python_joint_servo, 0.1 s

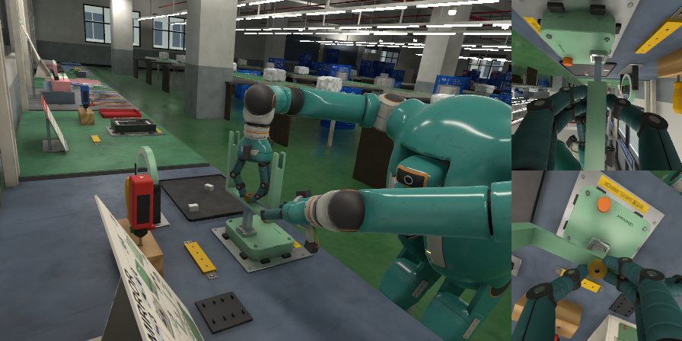R joints 102 45 -67 79 90 -95 -75, 564 -105 152, 1 0 -100, -66 75 -1, 17, tips 0 -19 146, 12 16 146, -12 15 146. L joints 95 62 -87 98 -22 22 11, 543 -2 148, 17 -89 -42, 98 18 1, 20, tips 0 19 145, 12 -19 147, -12 -18 146. Torso joints 439. Base. Camera 863 650 483, -36 -88 -31, -93 35 9
right.servo_j([1.782, 0.785, -1.169, 1.383, 1.564, -1.662, -1.306])
right.gripper.move(0.017)
right.move_thumb(0.000, -0.019, 0.146)
right.move_index(0.012, 0.016, 0.146)
right.move_middle(-0.012, 0.015, 0.146)
left.servo_j([1.654, 1.082, -1.522, 1.712, -0.376, 0.378, 0.192])
left.gripper.move(0.020)
left.move_thumb(0.000, 0.019, 0.145)
left.move_index(0.012, -0.019, 0.147)
left.move_middle(-0.012, -0.018, 0.146)
torso.move(0.439)
base.move(0.000, 0.000, 0.000)

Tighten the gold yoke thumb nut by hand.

right.servo_j([1.785, 0.789, -1.176, 1.391, 1.569, -1.661, -0.788])
right.gripper.move(0.002)
right.move_thumb(0.000, -0.006, 0.141)
right.move_index(0.012, 0.010, 0.144)
right.move_middle(-0.012, 0.008, 0.144)
left.servo_j([1.655, 1.082, -1.522, 1.714, -0.376, 0.376, 0.193])
left.gripper.move(0.005)
left.move_thumb(0.000, 0.014, 0.143)
left.move_index(0.012, -0.015, 0.146)
left.move_middle(-0.012, -0.013, 0.145)
